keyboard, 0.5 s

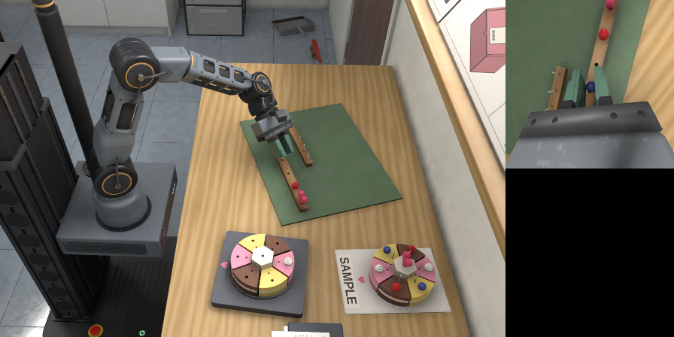R 85 930 969, 43 70 -56, -80 1 -60, 17. Base. Camera 1002, 0 72 70, 100 0 0

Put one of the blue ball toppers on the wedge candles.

> a16 r33 s134 e16 x1
